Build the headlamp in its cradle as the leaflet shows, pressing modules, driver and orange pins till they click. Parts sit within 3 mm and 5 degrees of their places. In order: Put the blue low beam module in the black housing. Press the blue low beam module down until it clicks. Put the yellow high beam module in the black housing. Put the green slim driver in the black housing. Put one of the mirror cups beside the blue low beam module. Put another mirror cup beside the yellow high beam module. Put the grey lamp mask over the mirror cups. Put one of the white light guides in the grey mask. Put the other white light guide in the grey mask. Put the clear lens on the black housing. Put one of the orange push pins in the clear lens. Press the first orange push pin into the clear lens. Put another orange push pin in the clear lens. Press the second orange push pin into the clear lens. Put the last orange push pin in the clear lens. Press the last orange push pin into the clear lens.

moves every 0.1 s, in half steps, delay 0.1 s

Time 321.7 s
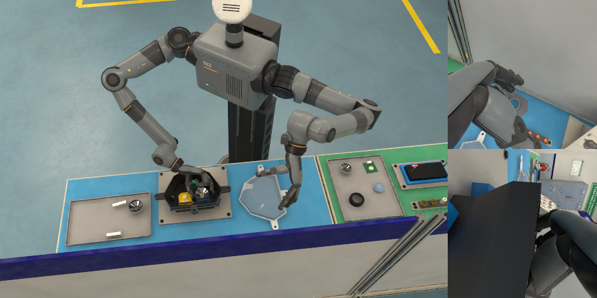C556 R472851440531558425595489530043t517505623i527587625m506543573r487540564e390767518 L533760393428566477441459570096t517513622i529394623m506393625r482393621e618760467

hold
Rm500500501r500500501
R500496500
R499478501e494480500
R492458500500502500500t499499500i500502500
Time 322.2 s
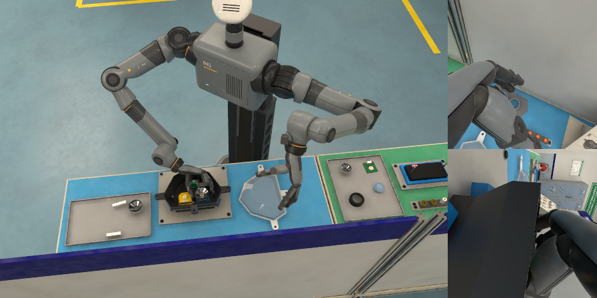C556 R472850440531558425595489530043t517505624i527587625m506543575r487540567e389766518 L533760393428566477441459570096t517513622i529394623m506393625r482393621e618760467

R469448496503514500500
R442448490504526499500t500499500
R420466487506536497500
R409484483507542499500
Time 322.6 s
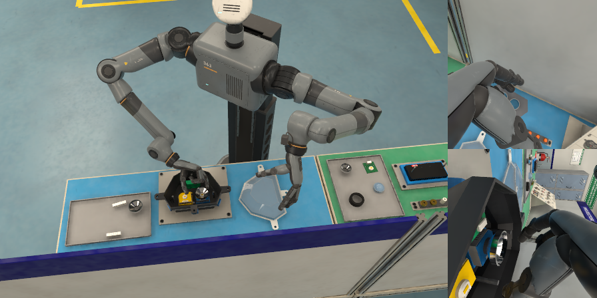C556 R463840438521560422598488517045t517504624i527588625m506544575r487540567e384763530 L534760393428566477441459570096t517513622i529394623m506393625r482393621e618760467

R403494483507544499500
R402494481507546499500
R400494480507546499500
R399494481507546499500
